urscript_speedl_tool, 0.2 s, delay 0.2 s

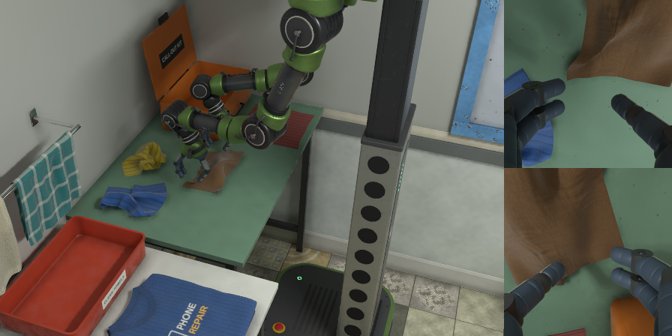R -115 1351 1919, -8 100 3, -94 -9 34, 44, tips 0 -31 146, 12 30 147, -12 30 146. L -193 1335 1718, -13 99 4, 93 14 -33, 44, tips 0 32 145, 12 -30 146, -12 -30 146. Base. Camera 1401, 1 60 80, 100 -1 0

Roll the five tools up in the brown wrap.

speedl(in_tool([0.000, 0.000, 0.000, 0.00, 0.00, 0.00]), a=5) # right
rq_move(167) # right
set_thumb([0.000, 0.000, 0.000]) # right
set_index([0.000, 0.000, 0.000]) # right
set_middle([0.000, 0.000, 0.000]) # right
speedl(in_tool([0.003, 0.003, 0.024, -0.08, 0.00, 0.00]), a=5) # left
rq_move(163) # left
set_thumb([0.000, 0.000, 0.000]) # left
set_index([0.000, 0.000, 0.000]) # left
set_middle([0.000, 0.000, 0.000]) # left
set_base([0.000, 0.000, 0.00])
